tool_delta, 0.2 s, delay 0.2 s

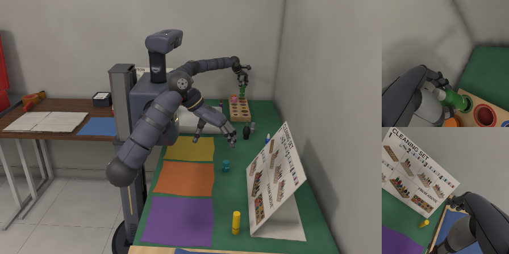R 70 486 872, 0 100 0, 100 0 -8, 96, tips 15 -12 123, 21 106 124, 4 106 125, -13 107 122, -28 104 102. L 358 716 2057, 1 100 0, -64 1 -77, 29, tips 15 -23 124, 24 -67 126, 7 -67 125, -10 -43 56, -22 -42 51. Base. Camera 842, 0 45 89, 100 1 0

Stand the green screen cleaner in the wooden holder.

R500500500 L501500502500500500485t501487497i499508498m500505498r500500500l501501501 B500500500
